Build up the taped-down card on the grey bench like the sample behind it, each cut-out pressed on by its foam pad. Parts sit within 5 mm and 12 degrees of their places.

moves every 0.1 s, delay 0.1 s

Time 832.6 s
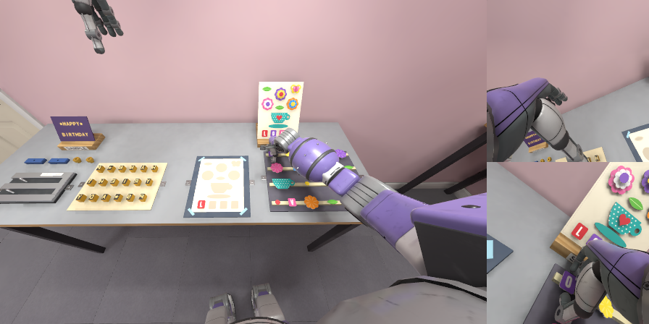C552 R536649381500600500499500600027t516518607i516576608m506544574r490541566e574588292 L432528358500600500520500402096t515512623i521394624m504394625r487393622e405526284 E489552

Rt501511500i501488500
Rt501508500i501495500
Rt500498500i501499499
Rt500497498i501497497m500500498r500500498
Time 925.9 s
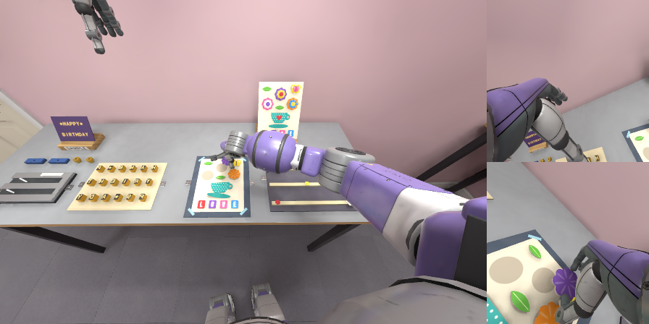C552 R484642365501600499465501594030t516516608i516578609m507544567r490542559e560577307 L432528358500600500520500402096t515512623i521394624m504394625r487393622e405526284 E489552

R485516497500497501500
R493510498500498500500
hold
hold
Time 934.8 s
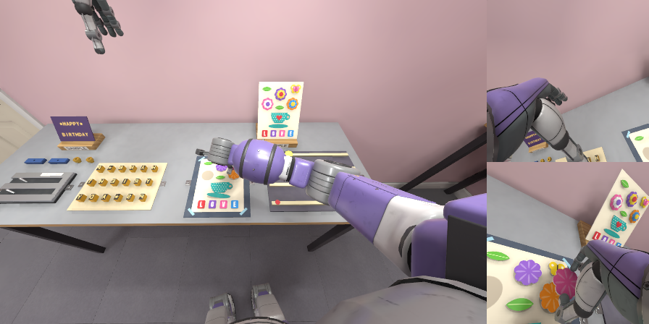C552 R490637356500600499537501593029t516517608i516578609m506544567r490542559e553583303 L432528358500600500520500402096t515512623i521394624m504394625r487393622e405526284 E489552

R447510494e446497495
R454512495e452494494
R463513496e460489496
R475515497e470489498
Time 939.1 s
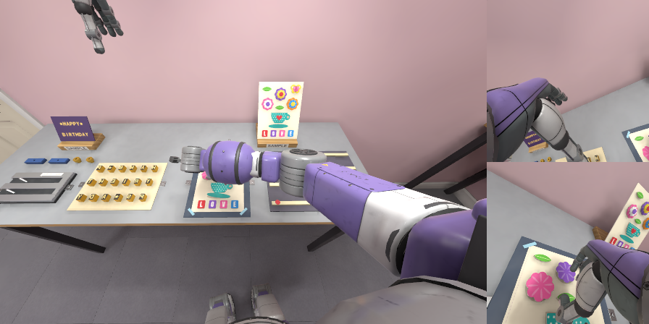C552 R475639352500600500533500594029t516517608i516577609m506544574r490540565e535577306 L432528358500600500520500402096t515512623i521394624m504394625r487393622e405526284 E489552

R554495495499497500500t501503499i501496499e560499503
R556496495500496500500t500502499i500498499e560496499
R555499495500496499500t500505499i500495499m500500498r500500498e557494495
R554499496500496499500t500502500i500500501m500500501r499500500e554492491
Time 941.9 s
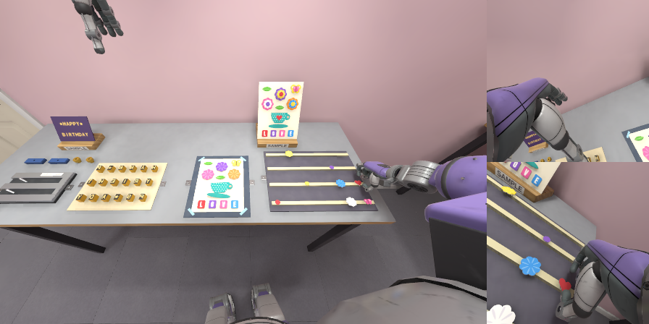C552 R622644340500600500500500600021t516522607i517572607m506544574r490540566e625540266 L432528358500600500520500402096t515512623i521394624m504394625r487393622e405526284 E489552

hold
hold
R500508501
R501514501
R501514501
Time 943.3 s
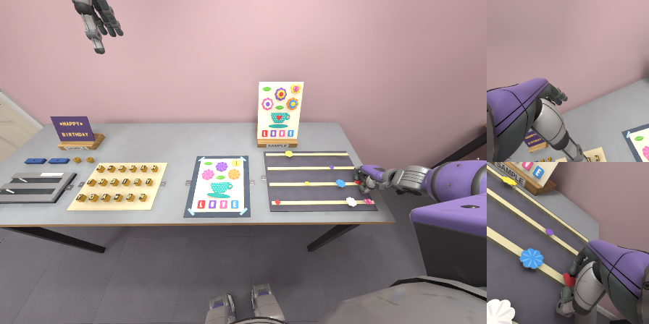C552 R622649341500600500499500600014t517527607i517568608m506544574r490540566e623545268 L432528358500600500520500402096t515512623i521394624m504394625r487393622e405526284 E489552

Rt500497499i501499498
Ri501497497m500500498r500500498
R500500499t500498498m500500497r500500497
R500495499t500501499i500495499m500500497
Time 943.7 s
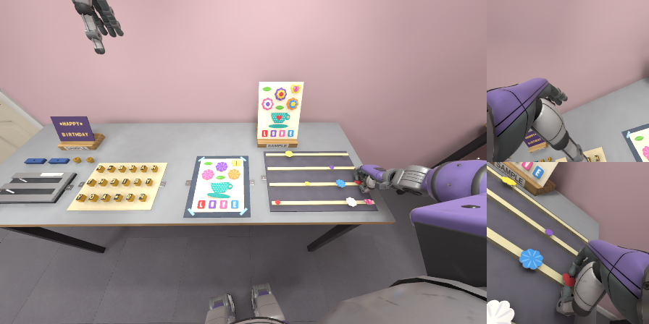C552 R622649341500600500499500600012t517527606i518563607m506544573r490540565e623545268 L432529358500600500520500402096t515512623i521394624m504394625r487393622e404526283 E489552

R498488500t500503499i500497500m500500497r500500497
R493484500m500500497r500500497
R484483499i501496498m500500497
R474483500m500500497r500501498
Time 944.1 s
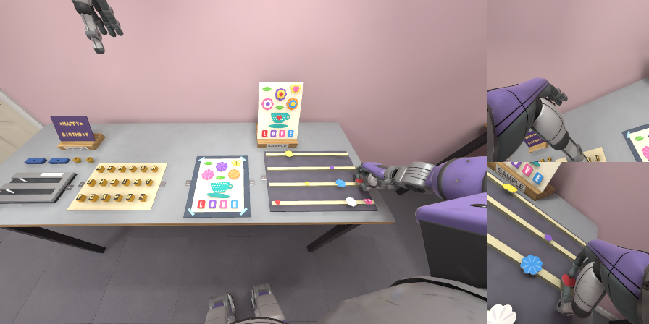C552 R620644341500600500499500600011t517528606i518563608m506544569r490540561e624542267 L432528358500600500520500402096t515512623i521394624m504394625r487393622e405526284 E489552

R463485500
R454487499
R447491499
R446494499
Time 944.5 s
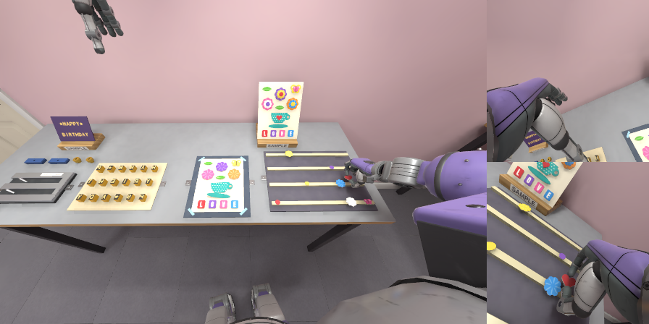C552 R604638340501600500499500600011t517528606i518563608m506544567r490541560e625539265 L432528358500600500520500402096t515512623i521394624m504394625r487393622e405526284 E489552

R447497499e495509512
R446499499
R445498500500500501500
R447501498
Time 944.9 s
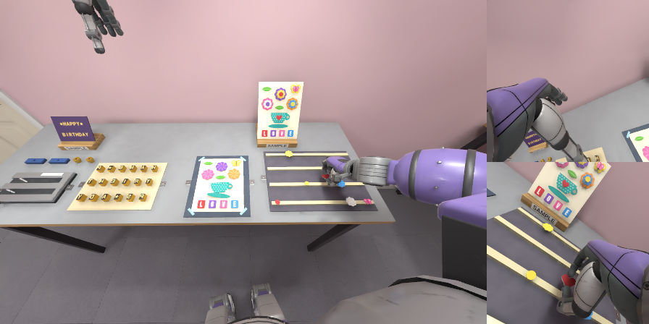C552 R584637341500600501499499600011t517528606i518563608m506544567r490541560e623543270 L432528358500600500520500402096t515512623i521394624m504394625r487393622e405526284 E489552

R447500499
R447501499
R448501499
R447500499e476523526
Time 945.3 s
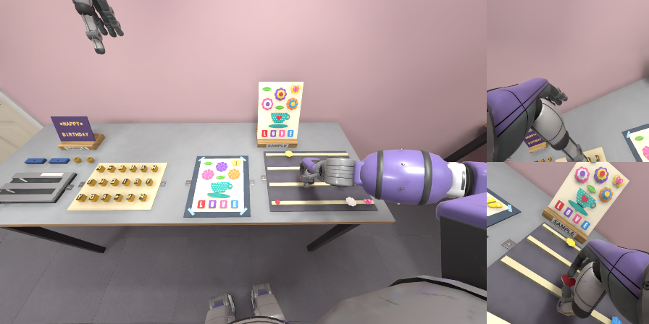C552 R558637340500600500499500600011t517528606i518563608m506544567r490541560e617552279 L432529358500600500520500402096t515512623i521394624m504394625r487393622e405526284 E489552

R447500499
R446499499
R446500499
R446500499e462523525
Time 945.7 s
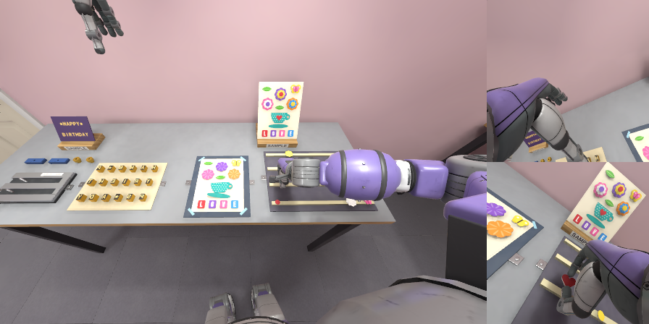C552 R536637339500600500500500600011t517528606i518563608m506544567r490541560e606562289 L432528358500600500520500402096t515512623i521394624m504394625r487393622e405526284 E489552

R447500499e460520523
R447500499e457519520
R445500499e454519518
R446502499e452517516
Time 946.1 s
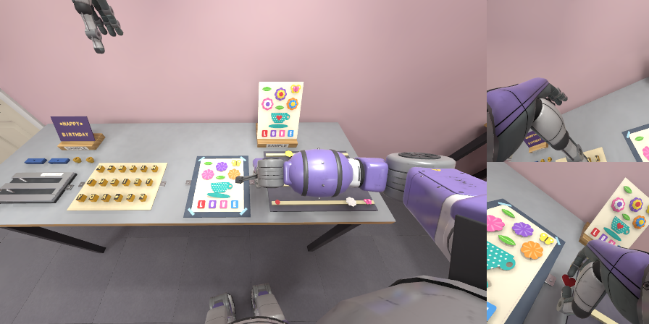C552 R513637339500600500500500600011t517528606i518563608m506544567r490541560e589572298 L432528358500600500520500402096t515512623i521394624m504394625r487393622e404526284 E489552

R448505499e452515512
R447506499e450513508
R450509498e451512505
R460511499
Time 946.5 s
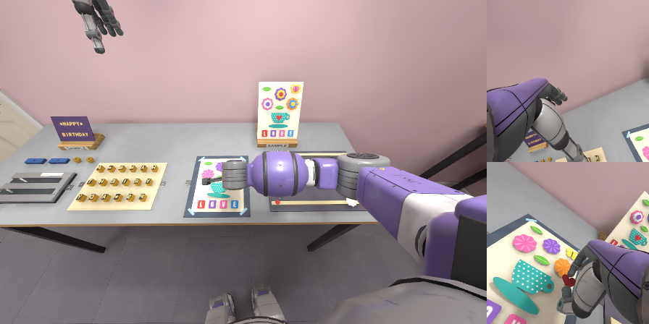C552 R493639338500600500499500600011t517528606i518563608m506544567r490541560e568578304 L432528358500600500520500402096t515512623i521394624m504394625r487393622e405526284 E489552

R470513499
R480514500
R489512500
hold
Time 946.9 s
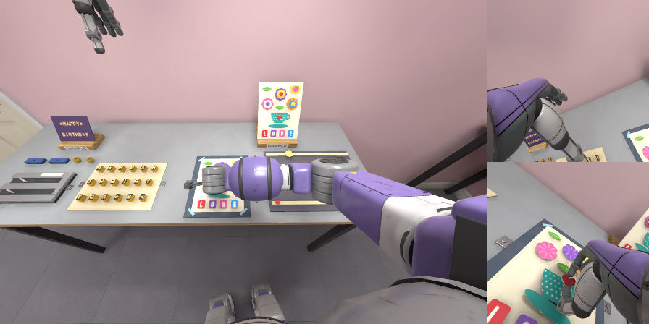C552 R479645338500600500500500600011t517528606i518563608m506544567r490541560e554582303 L432528358500600500520500402096t515512623i521394624m504394625r487393622e405526284 E489552

hold
R500500500
hold
R500504500
R500510500
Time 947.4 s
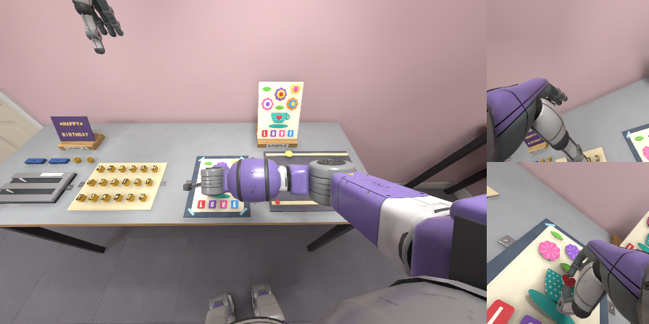C552 R479645338500600500499500600011t517528606i518563608m506544567r490541560e553583303 L432528358500600500520500402096t515512623i521394624m504394625r487393622e405526284 E489552

R500513499500501500500
R500510499
R500507500
R500506500
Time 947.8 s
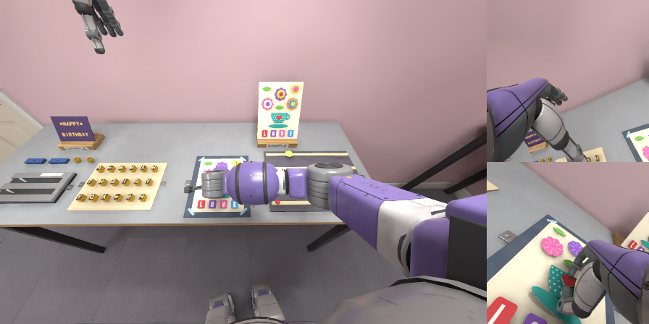C552 R478650338500600500500500600011t517528606i518563608m506544567r490541560e552584301 L432528358500600500520500402096t515512623i521394624m504394625r487393622e405526284 E489552

R500505500
hold
hold
Rt500501500i500496499r500500499
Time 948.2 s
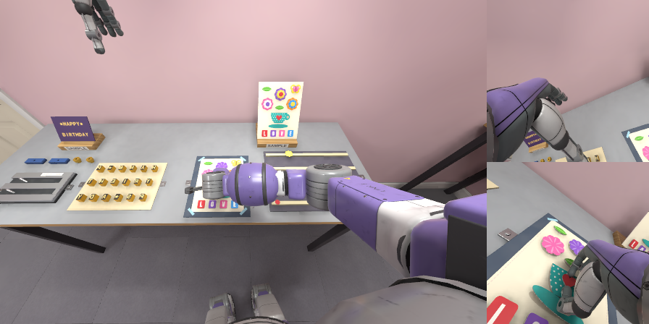C552 R478651338500600500500500600011t517528606i518563607m506544567r490541560e552585301 L432528358500600500520500402096t515512623i521394624m504394625r487393622e404526284 E489552

Ri500499500r500500499
Rt500499500i500501500r500500501
Rt500498500r500500501
Rt500497500i500502500
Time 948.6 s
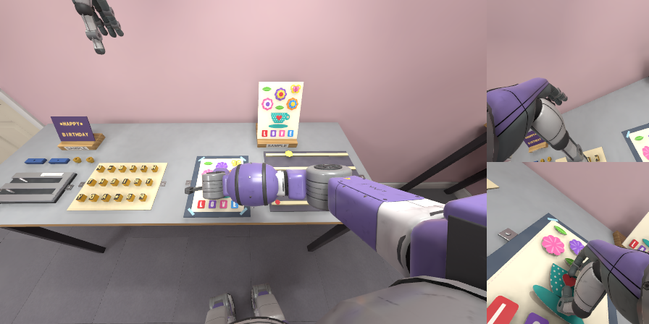C552 R478651338500600500500500600011t517528606i518564607m506544567r490541559e552585301 L432529358500600500520500402096t515512623i521394624m504394625r487393622e405526284 E489552

Rt500497500i500503500
Rt500496500i500505500
Rt500498500
Ri500504501
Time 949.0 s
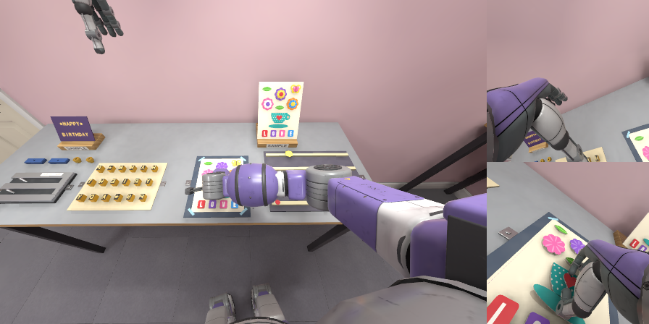C552 R478651338500600500500500600017t517524606i518567607m506544567r490541560e552585301 L432528358500600500520500402096t515512623i521394624m504394625r487393622e405526284 E489552

Ri499502501
Ri499502501
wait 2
R500496500
R501491500i500501501
R505484500m500500502r500500501e508492507
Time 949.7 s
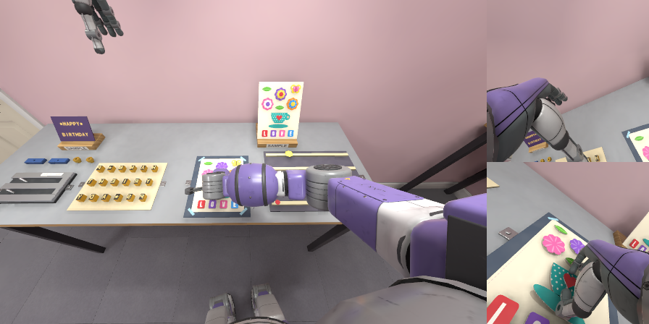C552 R479651338500600500500500600019t517523606i517570607m506544567r490541560e552585301 L432528358500600500520500402096t515512623i521394624m504394625r487393622e405526284 E489552

R511481499m500500504r500499504
R521480497t500500501m500500506r500499505
R531480496
R541484495m500500503r500500502
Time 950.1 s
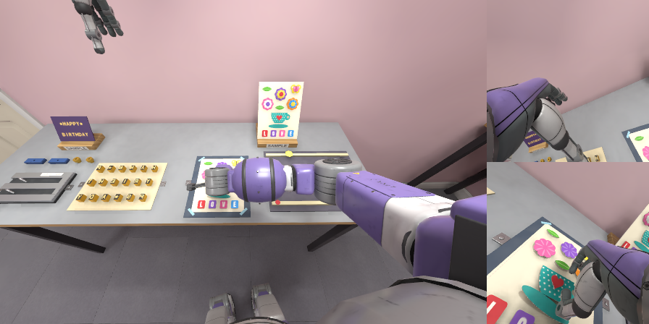C552 R483643337500600500500500600019t517523606i517570608m506543571r490540563e558582303 L432528358500600500520500402096t515512623i521394624m504394625r487393622e405526284 E489552

R549487494m500500502r500500501e548487496
R554491494r500500501e552484492
R553495494e550484488
R553498493e549484483
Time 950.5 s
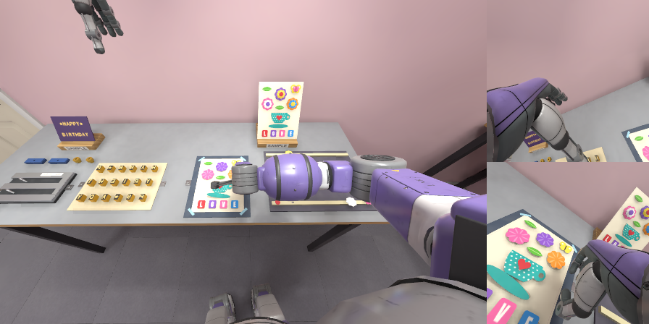C552 R503637335500600500500500600019t517523607i517570608m506543574r490540565e578577301 L432528358500600500520500402096t515512623i521394624m504394625r487393622e405526284 E489552

R554500493e548481480
R553500494
R554501493
R554500493
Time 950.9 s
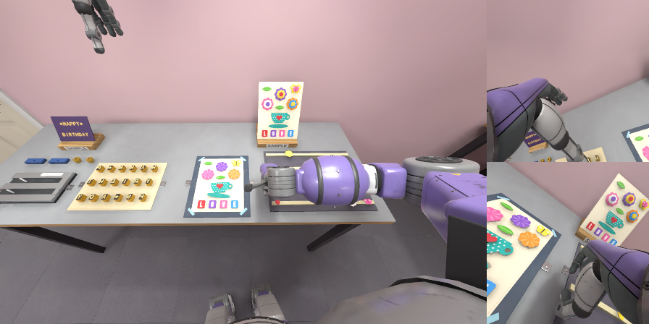C552 R525637332500600500500500600019t517523607i517570608m506543574r490540566e598569293 L432528358500600500520500402096t515512623i521394624m504394625r487393622e405526284 E489552

R554500494
R554500494500499500500
R554501493
R554500493
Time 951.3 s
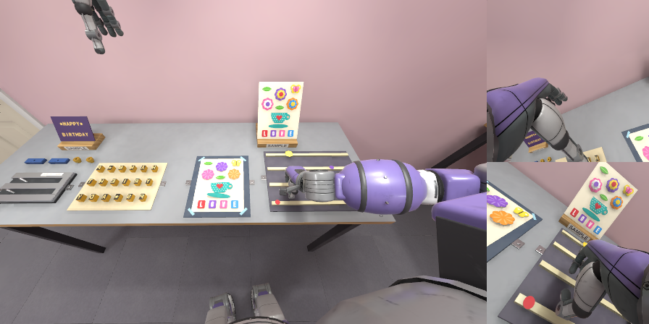C552 R548637329500600500500500600019t517523607i517570608m506543574r490540566e614558281 L432528358500600500520500402096t515512623i521394624m504394625r487393622e405526284 E489552

R554500494
R553500494
R554500493
R554500493
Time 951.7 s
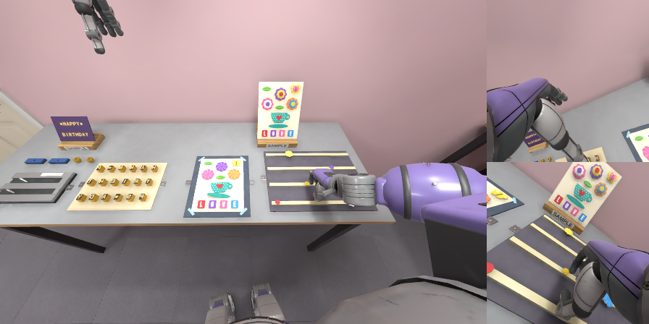C552 R570637327500600500499500600019t517523607i517570608m506543574r490540566e623545269 L432528358500600500520500402096t515512623i521394624m504394625r487393622e405526284 E489552

R554501493
R553502494
R553503493
R553504494
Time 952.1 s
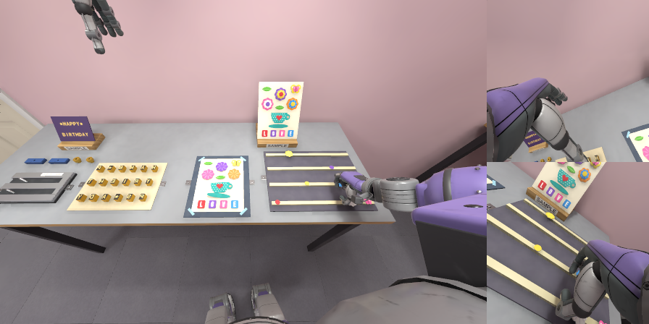C552 R593637324500600500499500600019t517523607i517570608m506543574r490540566e626533261 L432528358500600500520500402096t515512623i521394624m504394625r487393622e405526284 E489552

R553506493
R545509495
R537511496
R524512497
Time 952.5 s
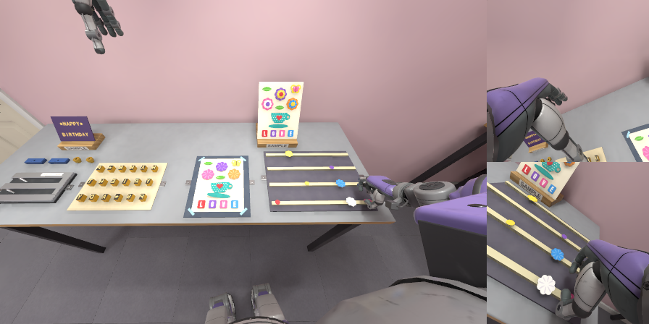C552 R615640321499600500499500600019t517523607i517570608m506543574r490540566e627530258 L432528358500600500520500402096t515512623i521394624m504394625r487393622e405526284 E489552

R516512497500500499500
R507508499
hold
hold
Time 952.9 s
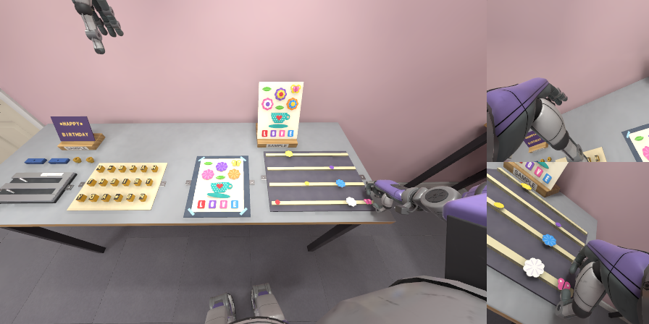C552 R622644320500600500499500600019t517523607i517570608m506543574r490540566e627533258 L432528358500600500520500402096t515512623i521394624m504394625r487393622e405526284 E489552

R500500500
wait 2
R501507501
R501513501
R501513501
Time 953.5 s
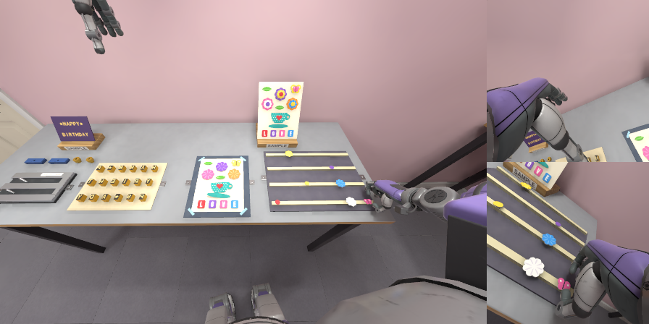C552 R622645320500600500499500600019t517523607i517570608m506543574r490540566e627534259 L432528358500600500520500402096t515512623i521394624m504394625r487393622e405526284 E489552

R500509500
R501504500
hold
hold
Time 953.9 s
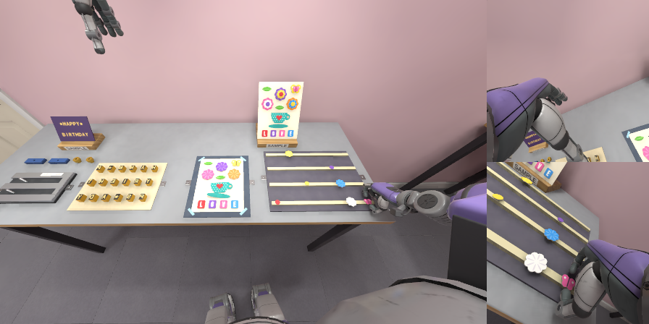C552 R622649321500600500499500600019t517523607i517570608m506543574r490540566e626536261 L432528358500600500520500402096t515512623i521394624m504394625r487393622e405526284 E489552

hold
Rt500505500i500495500
hold
Ri500495500
Rt500502500i500495500
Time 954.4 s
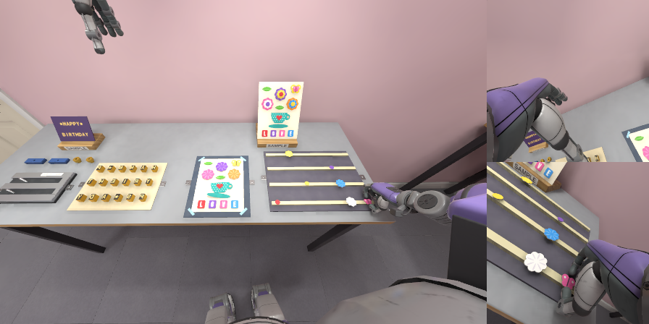C552 R623649321500600500499500600013t517527607i517566608m506543574r490540566e626536261 L432528358500600500520500402096t515512623i521394624m504394625r487393622e405526284 E489552

Ri500495500
Rt501502500i501495500
Rt500503500i500499500
Rt500504499
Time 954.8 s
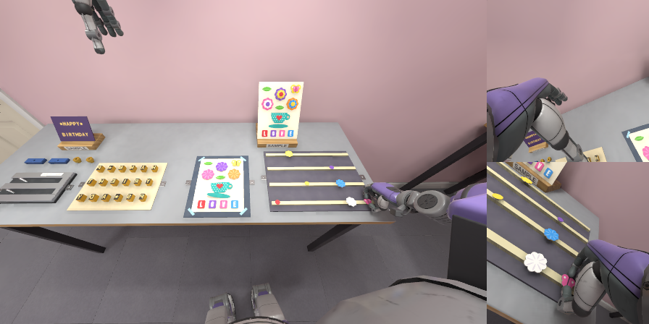C552 R623649321500600500499500600009t518529607i518562609m506543574r490540566e626536261 L432528358500600500520500402096t515512623i521394624m504394625r487393622e405526284 E489552

Rt500500499i500498499
Rt500501499i501495498m500500498r500500498
R500498500t500501499m500500497r500500497
R500495500t500503499m500500497
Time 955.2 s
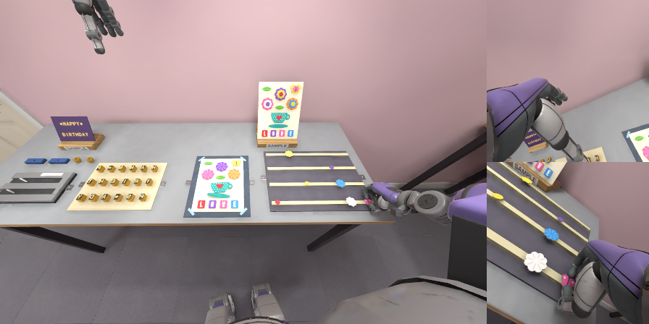C552 R623649321500600500499500600008t518530607i518562608m506543573r490540565e626536261 L432528358500600500520500402096t515512623i521394624m504394625r487393622e405526284 E489552

R497489501m500500497r500500497
R492485503t500503498i500495498m500500497r500500497
R485482506
R476483510m500500497r500501498
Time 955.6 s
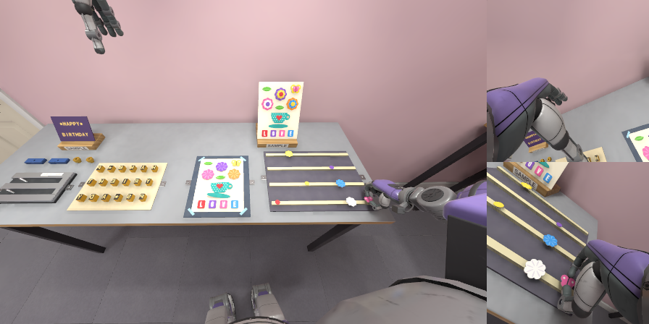C552 R621644321500600500499500600008t518530607i518561608m506544569r490540561e627534259 L432528358500600500520500402096t515512623i521394624m504394625r487393622e405526284 E489552

R465485514
R456488518
R449491519
R449494519
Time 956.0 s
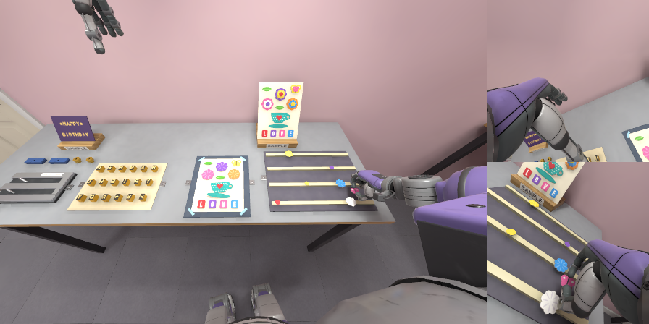C552 R605638328500600500499500600008t518530607i518562608m506544567r490541560e627532260 L432528358500600500520500402096t515512623i521394624m504394625r487393622e405526284 E489552

R449496519
R449498520
R448500520
R449500520
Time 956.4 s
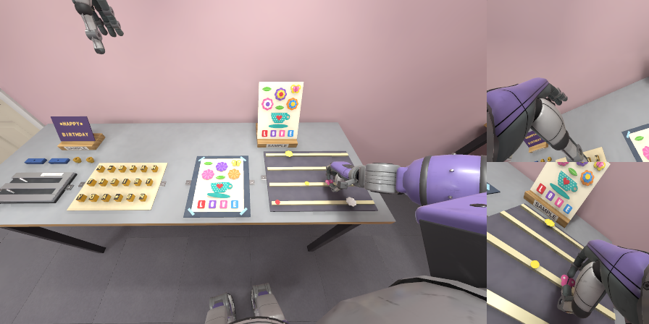C552 R583637336500600500499500600008t518530607i518562608m506544567r490541560e624541267 L432528358500600500520500402096t515512623i521394624m504394625r487393622e405526284 E489552

R448500520
R448500520e479527530
R449500519
R448500520
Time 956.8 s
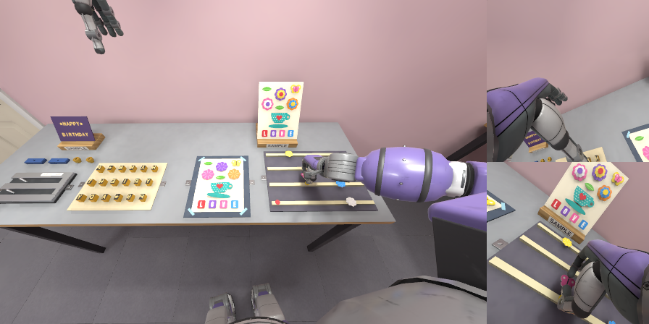C552 R564637343500600500499500600008t518530607i518562608m506544567r490541560e617553278 L432528358500600500520500402096t515512623i521394624m504394625r487393622e405526284 E489552

R449500520
R449500520
R448499520
R449500519e461516527
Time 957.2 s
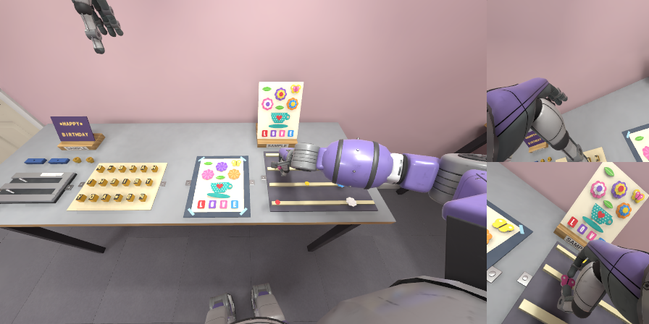C552 R542637351500600500499500600008t518530607i518562608m506544567r490541560e604564290 L432528358500600500520500402096t515512623i521394624m504394625r487393622e405526284 E489552

R447501520e457514527
R448502520e454513524
R450504519e453512520
R448506520e449511518
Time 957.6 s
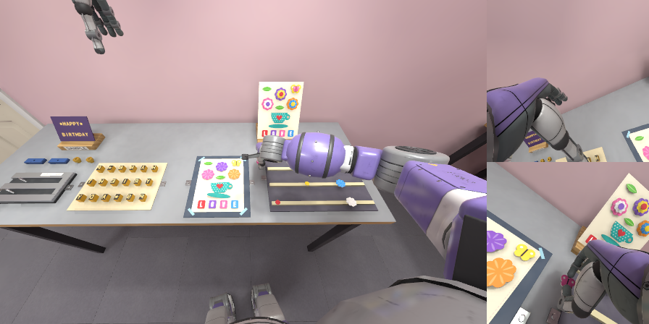C552 R518638361500600499499501600008t518530607i518562608m506544567r490541560e586570301 L432528358500600500520500402096t515512623i521394624m504394625r487393622e405526284 E489552

R453509518e452509513
R460511515e457507509
R471513511
R481515507
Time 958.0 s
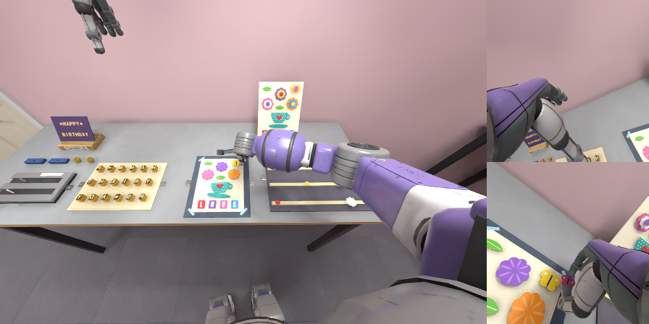C552 R499641368500600499499501600008t518530607i518562608m506544567r490541560e566574307 L432528358500600500520500402096t515512623i521394624m504394625r487393622e405526284 E489552

R490511504
R496506502
hold
hold
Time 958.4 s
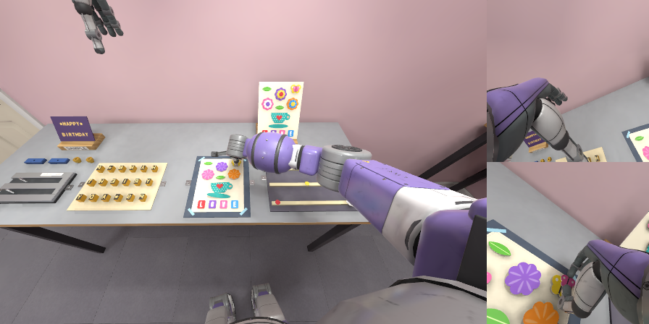C552 R495645369500600500499500600008t518530607i518562608m506544567r490541560e558576308 L432528358500600500520500402096t515512623i521394624m504394625r487393622e405526284 E489552

hold
R500506500
R500513500
R500513500
R500509500
